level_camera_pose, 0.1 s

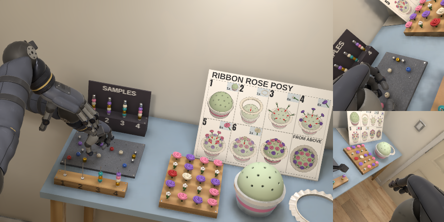R -150 800 1089, 0 100 0, 98 0 17, 96, tips 15 -12 123, 21 106 124, 4 106 125, -13 107 122, -28 104 102. L -91 1095 1370, 0 100 0, -66 0 -75, 9, tips 17 -29 106, 17 -65 108, 7 -43 74, -10 -40 65, -21 -39 59. Camera 1162, 6 56 83, 99 -11 0
R463700522500600500598500517096t500500500i500500500m500500500r500500500l500500500 L477774593500600500434500425009t500500500i500500500m500500500r500500500l500500500

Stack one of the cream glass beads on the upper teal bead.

L475780601500600500440500420009m500500499r500500501
